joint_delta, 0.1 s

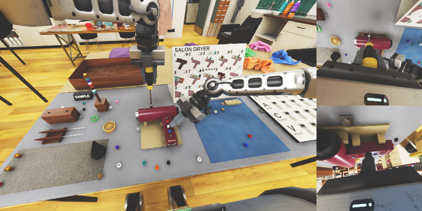R joints 93 56 -117 112 -49 44 103, 356 -106 74, -18 68 -71, -97 -25 0, 0. L joints 116 2 -112 69 -58 81 51, 482 -26 215, 0 0 -100, -15 -99 0, 29. Torso joints 384. Base. Head -8 47. Camera 119 -11 455, 68 -9 -73, -13 -99 0

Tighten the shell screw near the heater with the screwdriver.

R497497498499498496500500 L528484452496551473784491 B500500500
